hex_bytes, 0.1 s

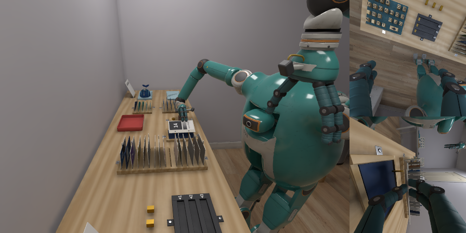R 61 498 1078, 9 21 -97, 1 -98 -21, 0, tips 0 -7 144, 12 6 146, -12 6 146. L 267 173 381, 0 100 0, -34 0 94, 126, tips 0 75 145, 12 -74 147, -12 -74 147. Base. Camera 580, 0 40 92, 100 0 0

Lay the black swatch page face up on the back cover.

8007D780A800800800FFF800800800800800800800800800800800800800800800000800800800800800800800800800800800800
